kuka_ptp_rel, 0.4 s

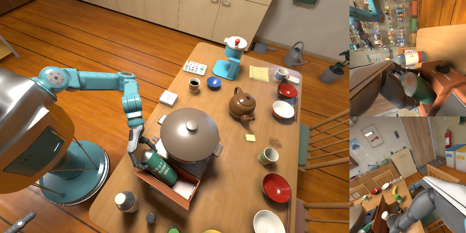R joints 92 55 -34 141 64 -90 132, 517 -145 318, 39 79 -47, 84 -52 -18, 96, tips 15 -12 123, 21 106 124, 4 106 125. L joints 61 50 -30 121 72 -59 -60, 601 169 142, 75 -9 -65, 7 100 -5, 59, tips 12 -10 124, 21 -85 125, 3 -83 125. Torso joints 110. Camera 751 18 780, -19 50 -85, 91 42 5

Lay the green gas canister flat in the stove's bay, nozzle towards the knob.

L: PTP_REL {A1 3.27, A2 -4.79, A3 -2.85, A4 -10.56, A5 3.28, A6 -1.85, A7 -4.46}
L: GRIP(43.9)
L: SET_thumb({thumb_x 1.7, thumb_y -0.1, thumb_z 0.6})
L: SET_middle({middle_x 1.0, middle_y -0.5, middle_z 0.1})
